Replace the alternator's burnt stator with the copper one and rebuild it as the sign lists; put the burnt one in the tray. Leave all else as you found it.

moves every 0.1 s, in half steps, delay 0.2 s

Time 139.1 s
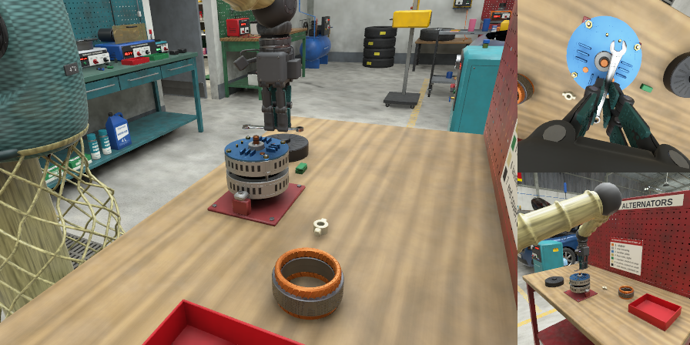C525 R500557435501600501544499590010e416457364

R417500431499594501500e417484445
R417502431499592501500e417488448
R415506432499592501500e416494449
R417512434501592501500e414502451
R420524434501590501500e416512452
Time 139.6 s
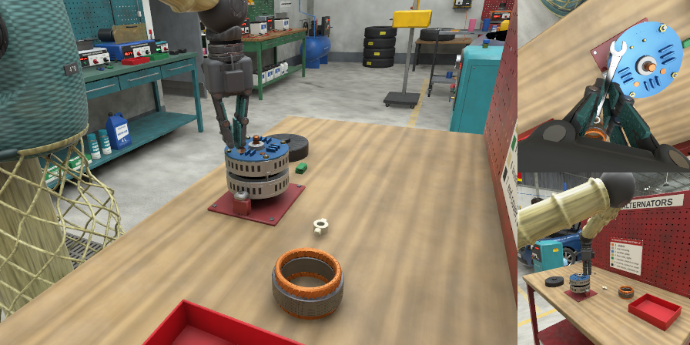C525 R475558415501600501599499515010e389452345

R422534434499588501500e420522453
R425544436499584501500e427530457
R428554439499582501500e429538459
R430560443499578501500e430544460
R431562445499576501500e431554462
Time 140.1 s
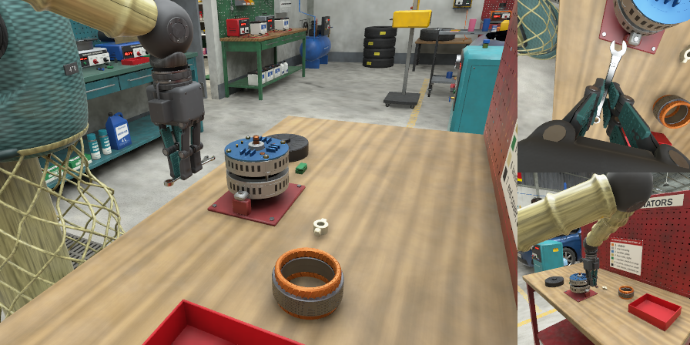C525 R457567399501600501584499445010e371457334

R432562443499574501500e426562462
R434562445499574501500e422574463
R437558450500570500500
R441554452500564500500
R453544460499552501500
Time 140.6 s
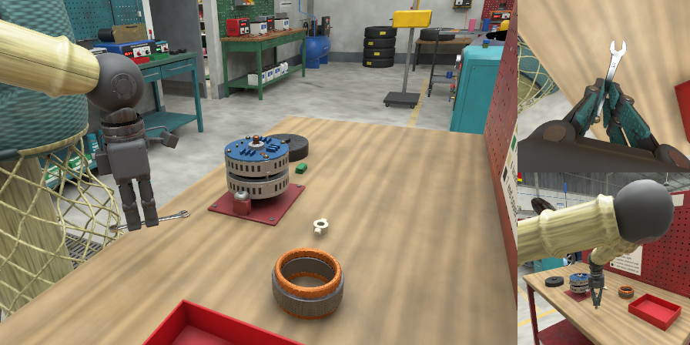C525 R437585383501600501522500402010e345479322

R468528475499534501500e449574490
R480518483497522500500e456574494
R484514490497518500500e474530498
R483514489499520501500e500460503
R481514485499520501500e510430507
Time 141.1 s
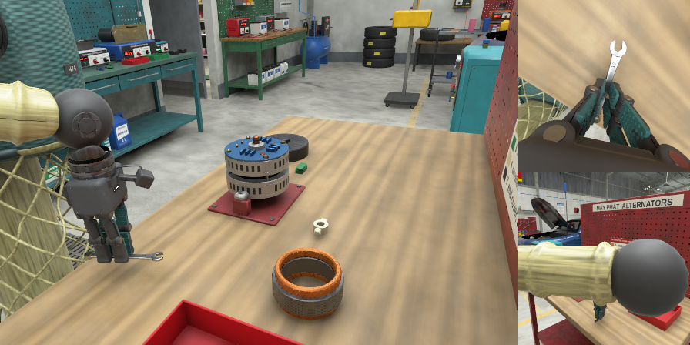C525 R429593376501600500491501400010e330498318

R484520488500516500500e510440507
R489526492500512500500e517456505
R494528494500508500500e521470504
R499524499e517482503
R500512500e511490503
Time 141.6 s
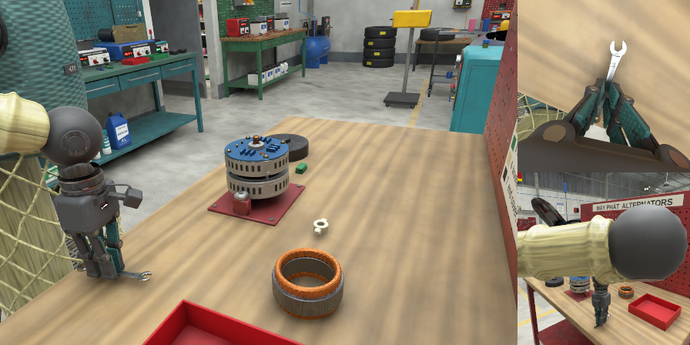C525 R425600373500600500476500403010e334485320

hold
hold
R501502501500500500513
hold
hold
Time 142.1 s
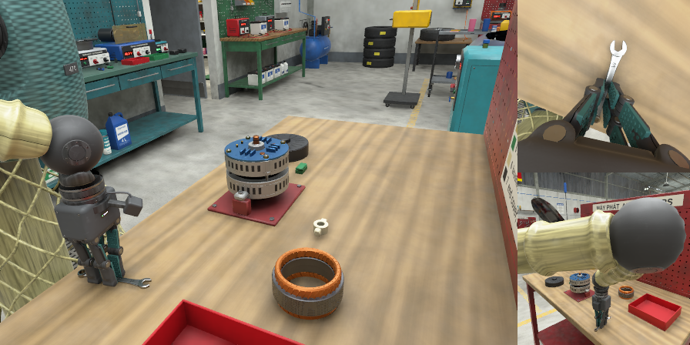C525 R425601373500600500476500403010e335483320

hold
hold
R501490501e507472504
R503470506499502499500e521434515
R517450522499508499500e549400527
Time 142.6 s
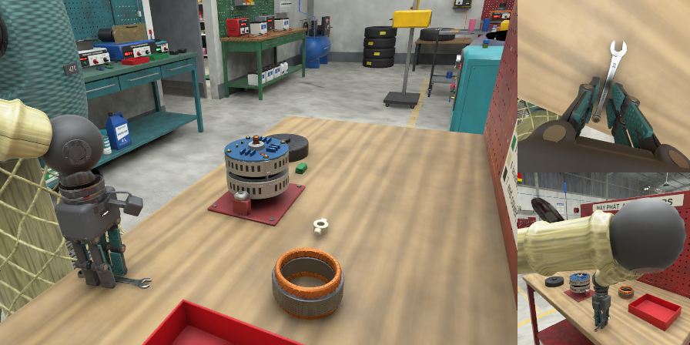C525 R425600373500600500476500403023e336481320

R532442545500514500495e567410531
R546442564500518500500e573438528
R555448573500522500500e574458527
R558450575500524500500e580456533
R556452571503524500500e579450540
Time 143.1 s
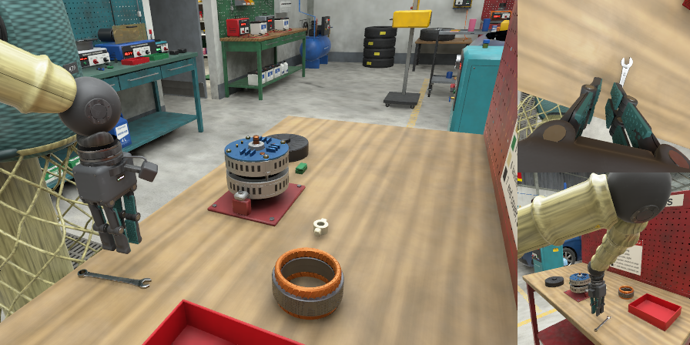C525 R433588383500600499465499406018e348463326

R558452573503526500500e577450544
R558448575501526499500e574452547
R558448575501524499500e570454551
R558450573501524499500e566454553
R558452573501526499500e565458557
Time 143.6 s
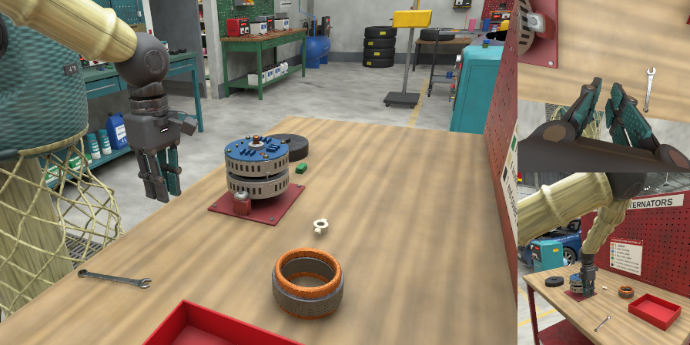C525 R449573405500600499442499418019e375447341

R558456575501526499500e565460560
R559462577501526499500e565466562
R561470578500526500500e569470567
R558482575501524499500e568478565
R552494567501522499500e560486558
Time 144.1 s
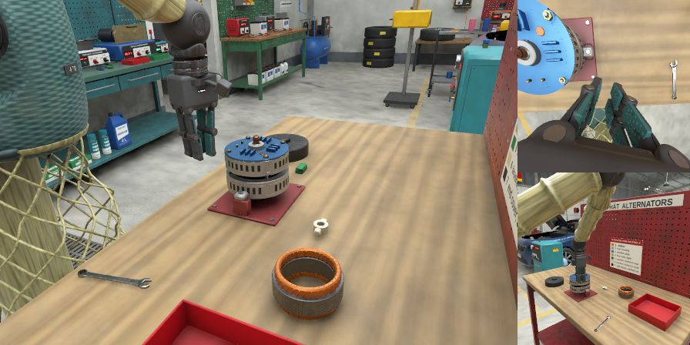C525 R465563425499600499424499435019e394436358

R535512545501516499500
R519528524
R507532507501502499500
R501526501
R500516500
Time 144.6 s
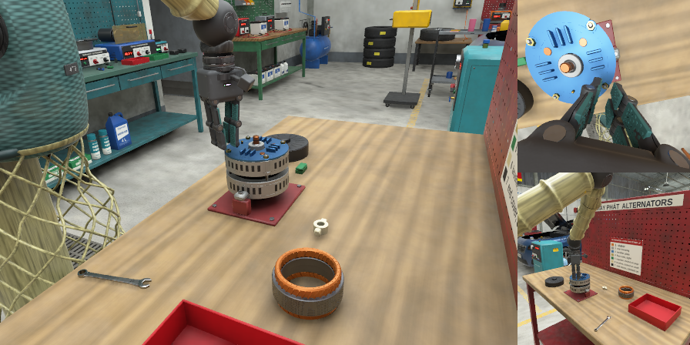C525 R474566436500600499417499444019e405435369

R499506501500500500500
hold
hold
R499504499500500500488
hold
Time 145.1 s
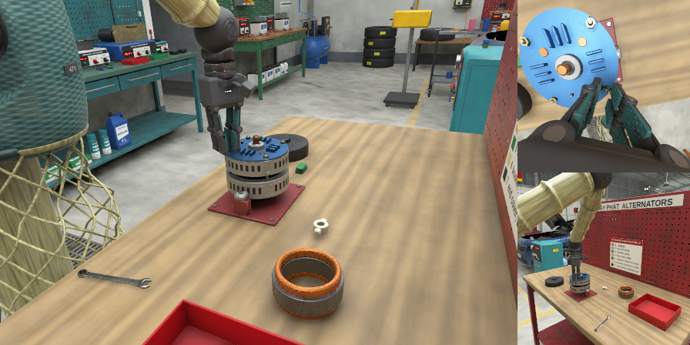C525 R474568436500600500417500444018e407436370

hold
hold
hold
hold
R497502497500458500500e497520480
R494502494499416501500e492536462
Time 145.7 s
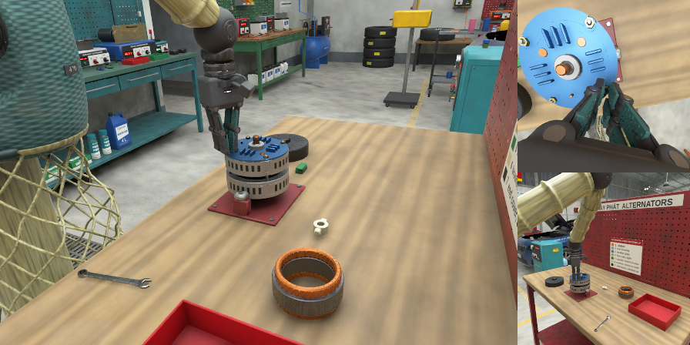C525 R474568436500600500417500445009e407436370

R494502492499398501500e489540459
R496502490501396501500e488534463
R498502490501394501500e489536465
R500502489499394501500e492536468
R503502489499396501500e492536470
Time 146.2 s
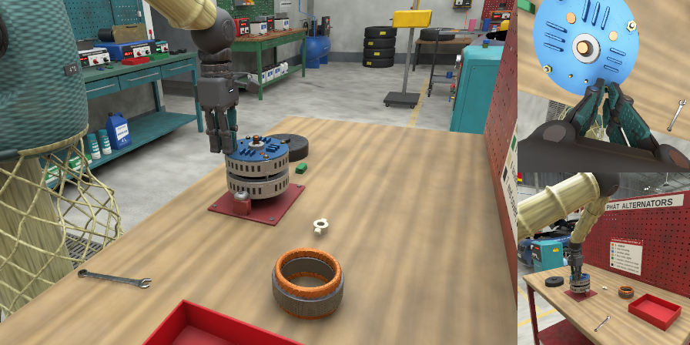C525 R473568434500600500480500402009e404445360

R504502490500398500500e492530476
R506502491500398500500e494526480
R508502491500398500500e495528482
R507502493500406500500e497526483
R506502494499440499500e500516492
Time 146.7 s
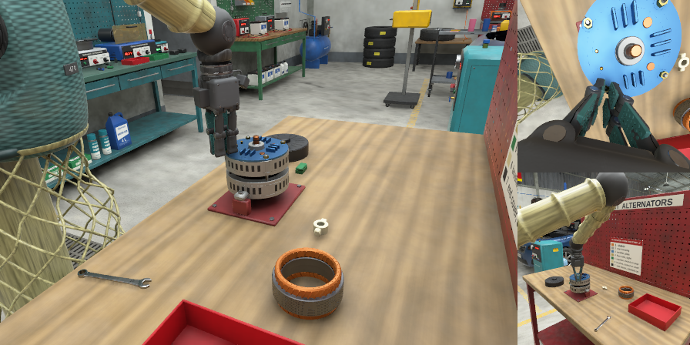C525 R473568431500600500568500427009e402453354

R501502499499486499510e501504499
R499502501499538499508
R494502503500578500500e503480514
R493502507500598500500e505478515
R494502509500600500500e507476521
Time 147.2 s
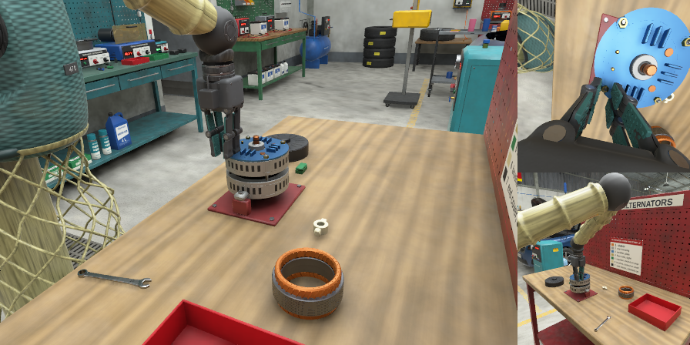C525 R474568431501600500583500445019e402454353

R496502510500602500500e509472525
R499502510500602500500e510472527
R500502511500604500500e512470531
R503502511499604501500e515468534
R504502510499606501500e515468537
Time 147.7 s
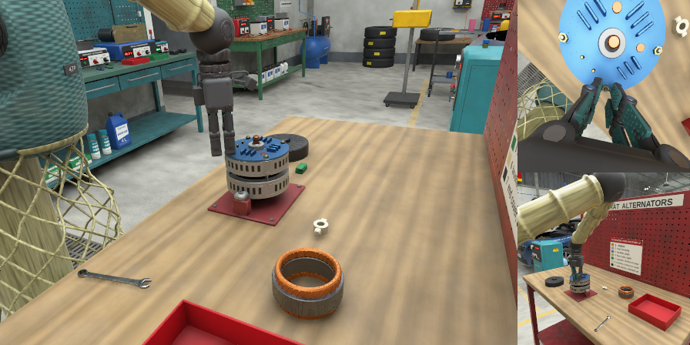C525 R472568433501600500506500400017e403447358

R509502508500604500500e513468538
R509502506500594500500e511470535
R506502503500558500500e508480524
R501502501500514500489
R496502496500462500500e497514483
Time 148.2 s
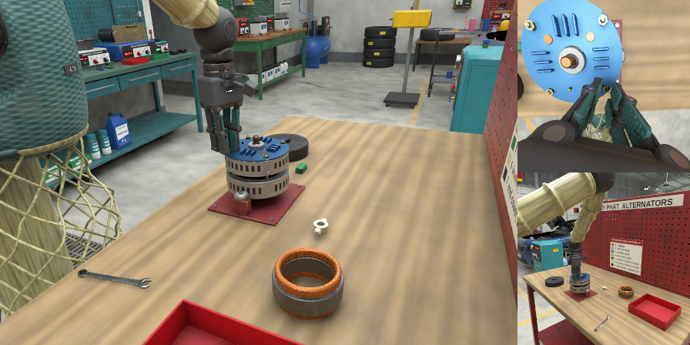C525 R474568436500600500419500441017e407437369

R493502493500420500500e491530466
R494502492500400500500e489536462
R496502490500396500500e489536465
R498502490499394501500e491536466
R500502489499394501500e491536469
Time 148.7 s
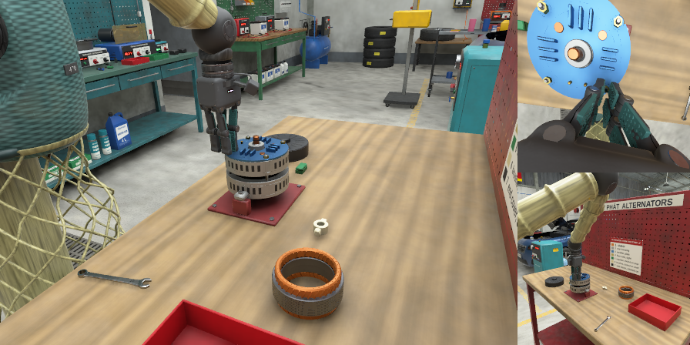C525 R473568434500600500461500408009e404443361

R501502490500396500500e491532472
R504502490500396500500e492530476
R504502490499398501500e495530479
R506502491497400500500e497528483
R507502493499404499500e497526483
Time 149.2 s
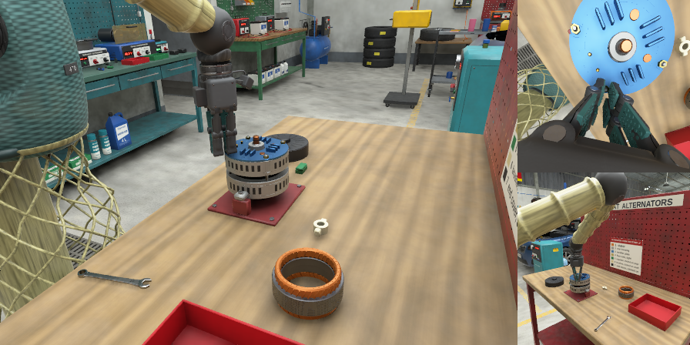C525 R473568432500600501554500416009e402452354

R506502494500440500500e501514493
R503502497499478501500e501504499
hold
hold
hold
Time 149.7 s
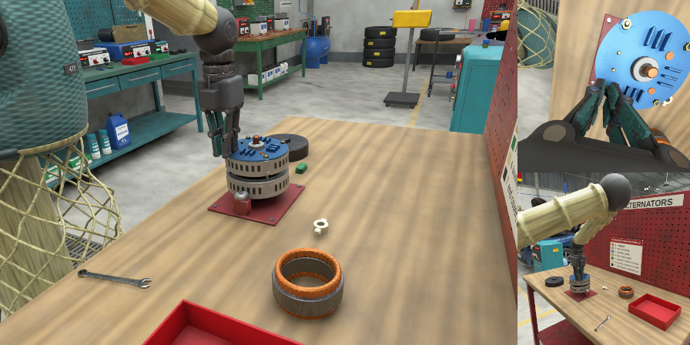C525 R474568431500600500590500456009e402455352

R496502501499540499510
R493502504499582499508e502478513
R493502507500600500500e505476515
R493502510500600500500e506476517
R496502510500602500500e509470525
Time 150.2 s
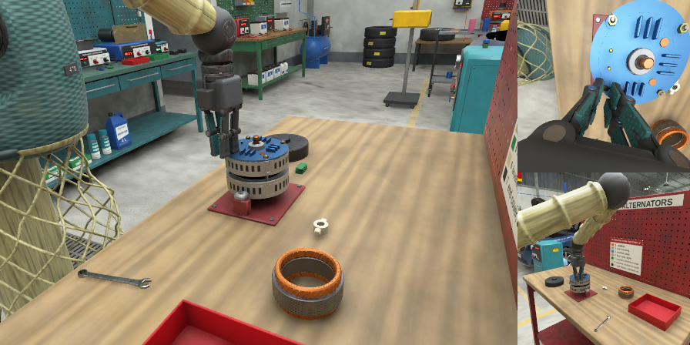C525 R473568431501600500566500425018e402452354

R499502510500602500500e510470527
R503502511500604500500e512472528
R503502511500604500500e513470532
R504502510500604500500e515466539
R507502510500602500500e515466539
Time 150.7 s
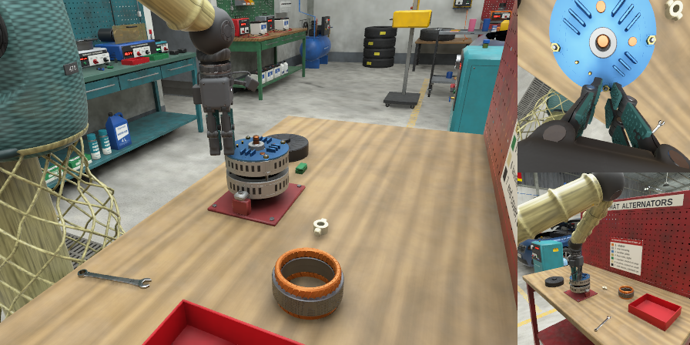C525 R472568434500600500477500403017e404444361

R507502507500594500500e513472535
R506502503500560500500e507482521
R501502499500516500489
R499502496500462500500
R494502494499420501500e492530470
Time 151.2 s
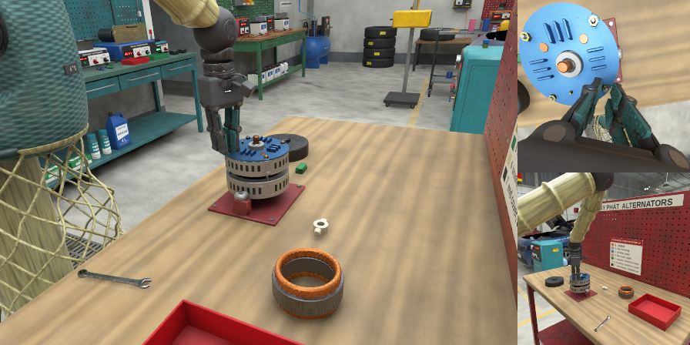C525 R474568436500600500417500444017e406437368

R493502493499400501500e489538462
R494502492500396500500e488534463
R496502490500394500500e489536465
R498502490499394501500e491536469
R501502490499394501500e492534473
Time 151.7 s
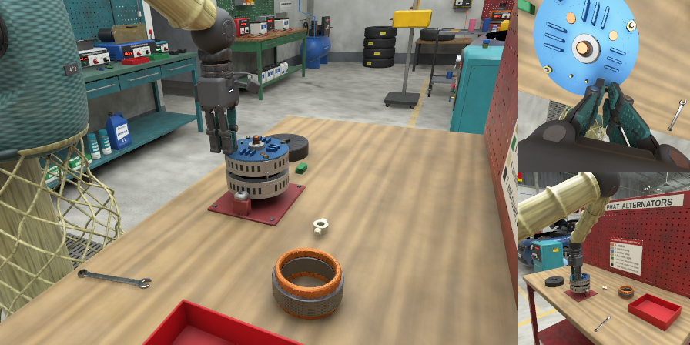C525 R473568434501600500470500405009e404444361

R503502491499396501500e495530476
R504502490499398501500e495528479
R506502491499398501500e495528482
R507502493499406501500e498522487
R504502496499440501500e501514493
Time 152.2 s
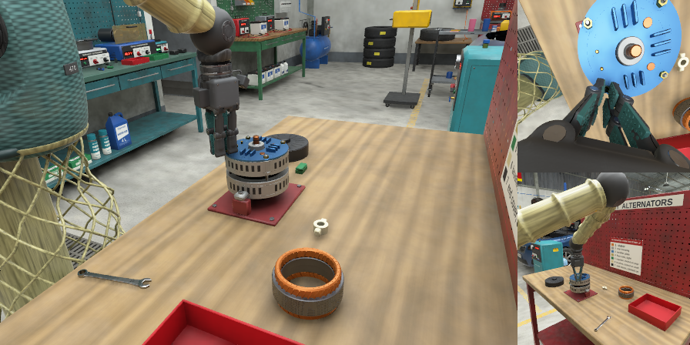C525 R473568431501600500568500427009e402454353

R501502499500484500510
R496502501499538499508
R493502504499578499500e503480514
R493502507500596500500e505480515
R496502510500600500500e507476518
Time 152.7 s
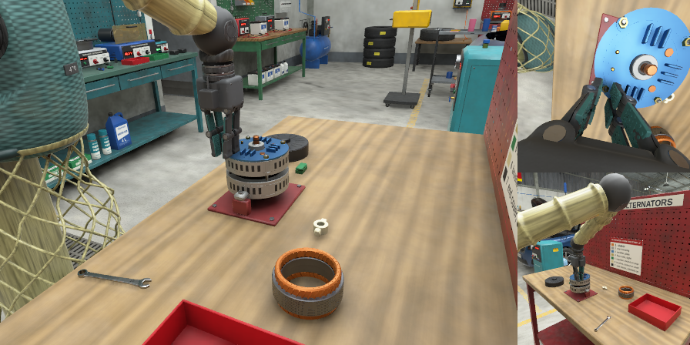C525 R474568431501600500583500445018e402454353

R497502511500602500500e510472524
R500502511500604500500e512472528
R503502511500604500500e512470531
R503502511500604500500e513468532
R504502510500604500500e513468532
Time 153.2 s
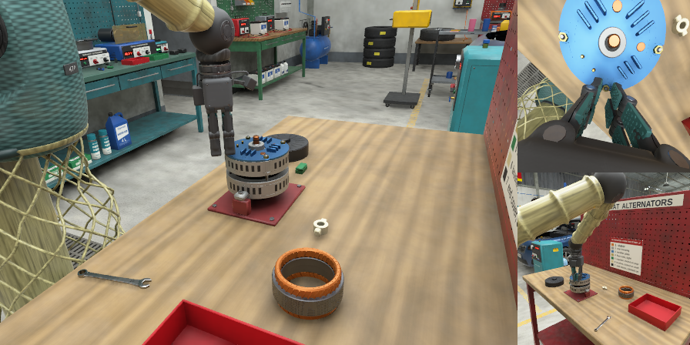C525 R472568433500600500505500400017e403447358

R506502508500602500500e512470534
R507502507500594500500e512474534
R506502503500558500500e508482524
R503502500500514500489
R497502497500462500500e495514485
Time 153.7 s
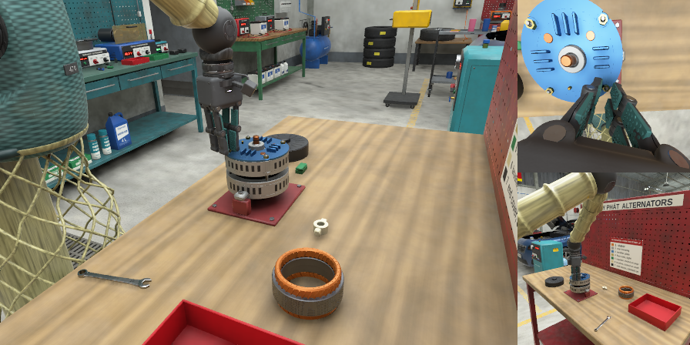C525 R473568436500600500423500437017e406439367

R493502493500420500500
R494502492500400500500e489532465
R496500490499396501500e491538463
R498500490499396501500e489540462
R498500490499396501504e491534469
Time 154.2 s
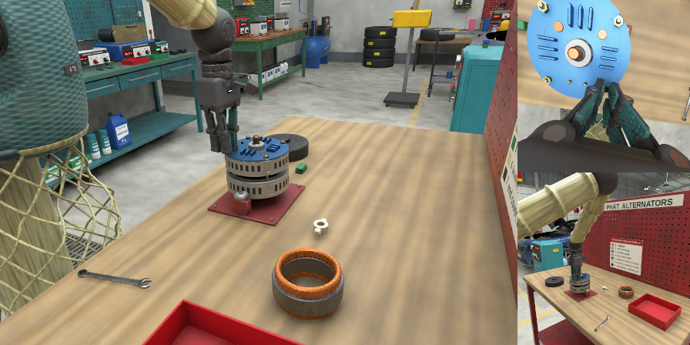C525 R473568434501600500462500408009e404444361

R501502490500396500500e491530475
R504502490500396500500e491530475
R506502491499398501500e497528480
R507502493499400501500e498526484
R507502493500406500500e497522486
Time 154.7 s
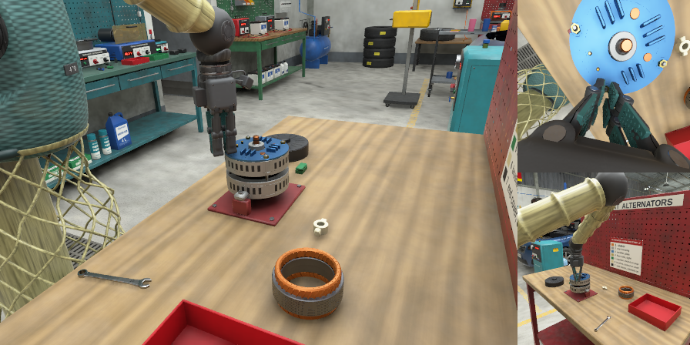C525 R473568432501600500554500416009e402453354

R504502496499440499500e498512493
R501502499499478499500
hold
hold
R496502501500542500510e501494504
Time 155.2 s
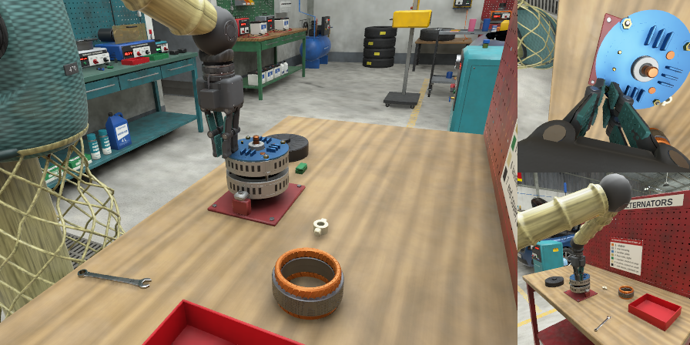C525 R474568431501600500590500456009e401455352

R493502504500584500508
R493500507500600500500e506474520
R493502510499600501500e509478520
R496502513500600500500e510474524
R499502510500602500500e510470527
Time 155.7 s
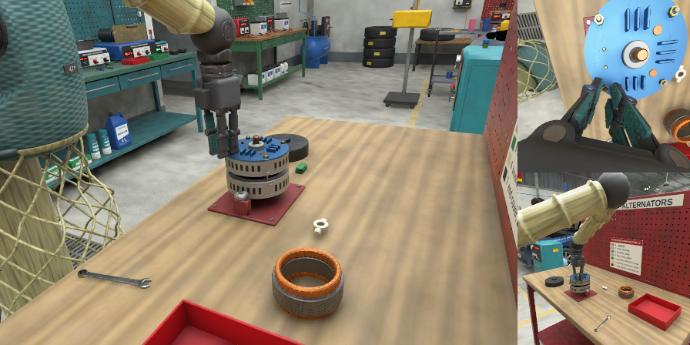C525 R473568432500600500550500414017e402451355

R502502510500604500500e510470530
R503502511500606500500e513470532
R504502510500604500500e513468535
R509502508500604500500e515468537
R507502507500594500500e513472535
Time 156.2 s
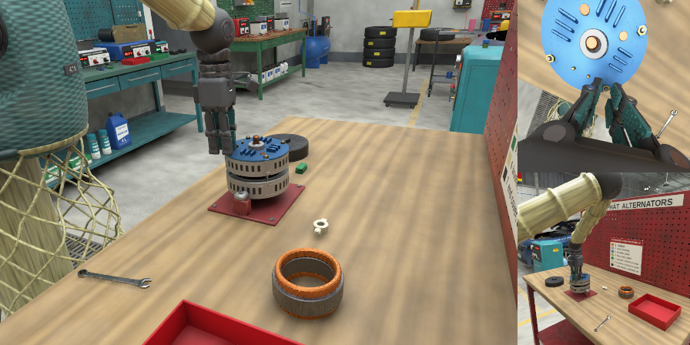C525 R472568435500600500458500409017e405442363

R504502504500558500500e507482521
R503502500500514500489
R499502496499462501500e497516483
R493500493499420501500
R494500492500400500500e488530466
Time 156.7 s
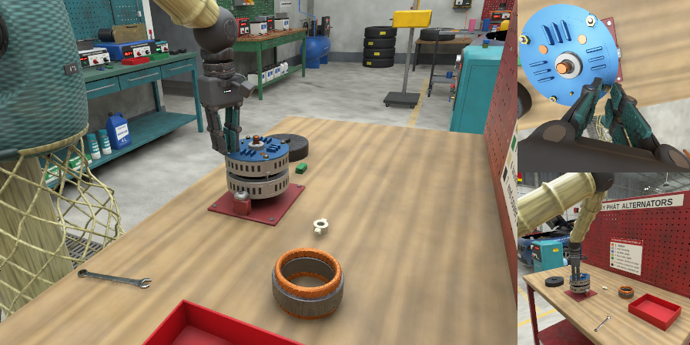C525 R474568436500600500420500440010e406439366

R496500490500394500500e488536463
R498500490500394500500e488538463
R498500490499394501500e491536469
R501500490499396501500e492530476
R503500491499400501500e494526480
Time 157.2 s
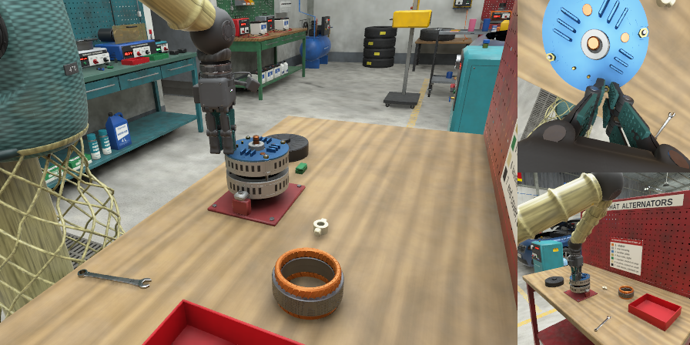C525 R472568434500600500490500400009e403447359

R506500491500400500500e495526482
R507500493500400500500e497524483
R506500494500408500500e498522487
R504500496499442499500e498514493
R500500500499486499510
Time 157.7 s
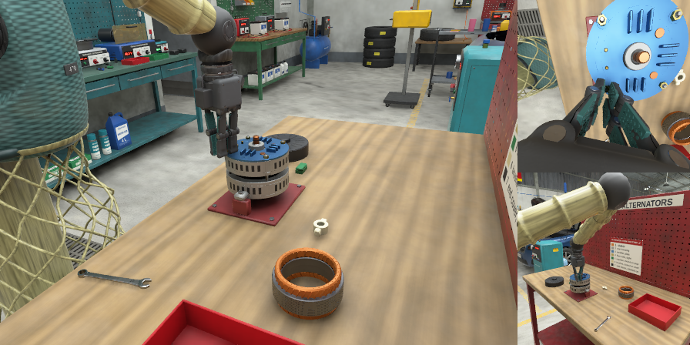C525 R474568431500600500581500441009e402455352

R497500503499538499508
R494500506500580500500e503482511
R493502510500596500500e505478515
R493500510500600500500e506474520
R496500510500602500500e509472522
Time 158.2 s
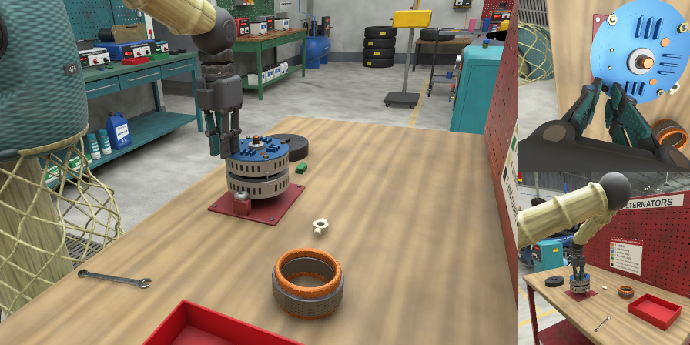C525 R473568431501600500566500425017e402453354

R499502510500604500500e510472527
R500500511500604500500e510468530
R502500513500604500500e512470531
R504500510500604500500e513468532
R506500508500602500500e513468535
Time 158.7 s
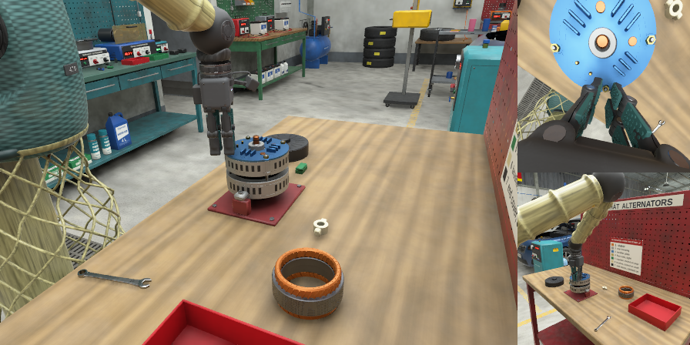C525 R472568434500600500486500401017e403446359

R507500507500594500500e513470535
R504500504500560500500e508482524
R501500501500516500489
R497500497500462500500e495516485
R494500494500420500500e491530469
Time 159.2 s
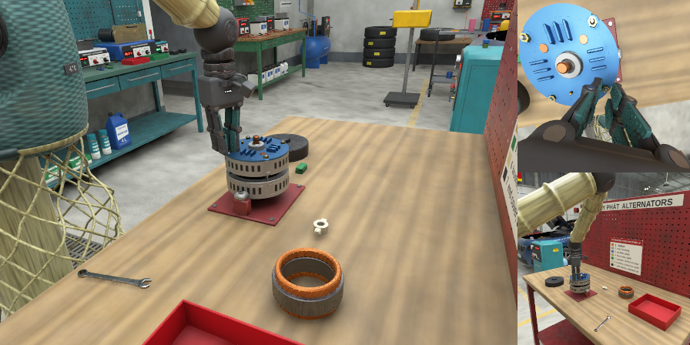C525 R474568436500600500417500444017e406438367

R493500493500400500500e489534465
R494500492499396501500e489534465
R497500492499396501500e491534469
R498500490500396500500e490532470
R501500490500396500500e491528475
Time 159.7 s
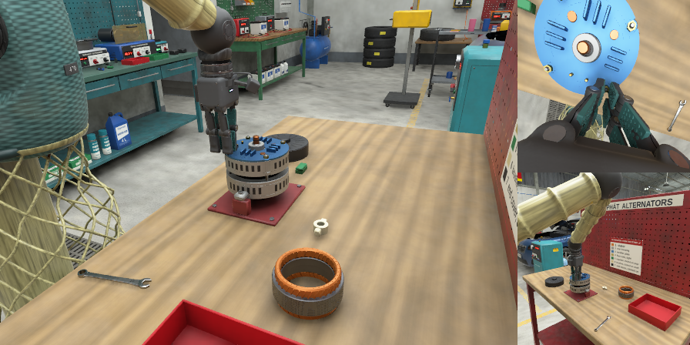C525 R473568434500600500471500404009e404445360

R503500491500398500500e493528479
R506500491499400501500e495526482
R507500493499400501500e497526483
R506500494500406500500e498522487
R504502496500442500500e498512493
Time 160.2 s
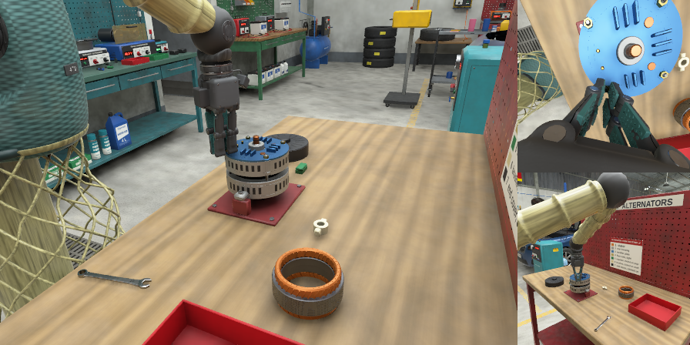C525 R473568431500600500561500421009e402453353

R501502499499480499500
hold
hold
R496502501500542500508
R493502504500584500500e503482511
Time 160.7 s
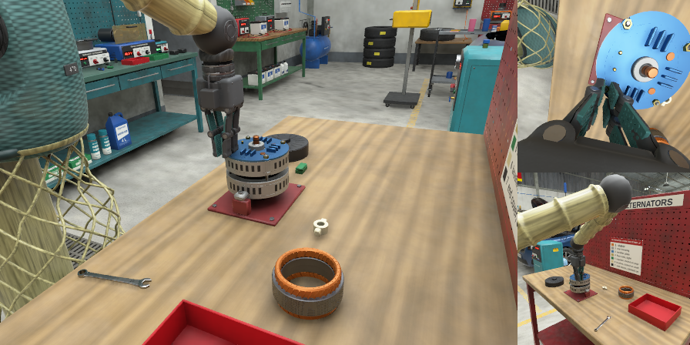C525 R474568431501600500590500456009e401456352

R492500509500600500500e505478515
R495500511500600500500e507476518
R497500511500602500500e509472522
R499502510500602500500e510472527
R500500511500604500500e510468530
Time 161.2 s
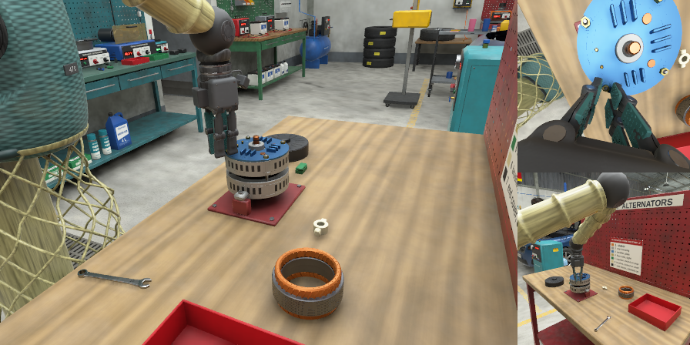C525 R472568432500600500534500406017e402450356

R503500511500604500500e512470531
R504500510500604500500e513470532
R504500510500602500500e512468534
R506500508500594500500e512470534
R504500504500560500500e507482521
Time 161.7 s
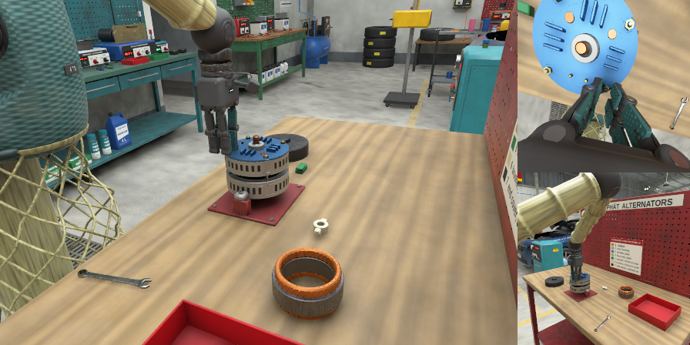C525 R473568435500600500441500419017e405441364

R501500501500514500489
R497500497500462500500e495514485
R494500494500420500500
R494500492500400500500e488534466
R496500490499396501500e488536463
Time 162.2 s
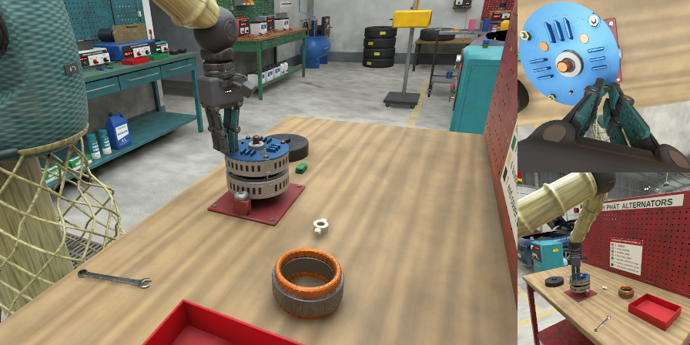C525 R473568436500600500424500435010e406440365

R498500490499396501500e490534468
R500500489500396500500e490530470
R501500490500396500500e491530475
R504500490500398500500e492530476
R506500491500400500500e495526482
